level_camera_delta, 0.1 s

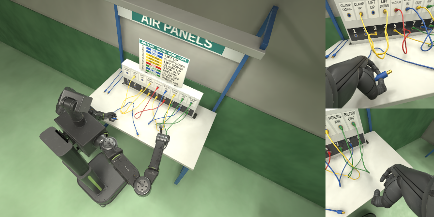R 108 1162 573, -43 78 45, 90 42 13, 14, tips 14 21 91, 14 58 91, 6 37 63, -8 34 56, -17 33 50. L -286 1360 820, 54 83 -17, -30 0 -95, 2, tips 15 -28 89, 15 -49 91, 6 -38 53, -9 -36 47, -18 -35 42. Base. Camera 2212, 8 81 58, 99 -10 0

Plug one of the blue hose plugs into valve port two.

R498499501500500500501t500499500i500501500m500500500r500500500l500500499 L498500501500500500498t503480487i505520484m500500501r500500500l500500500 B500500500
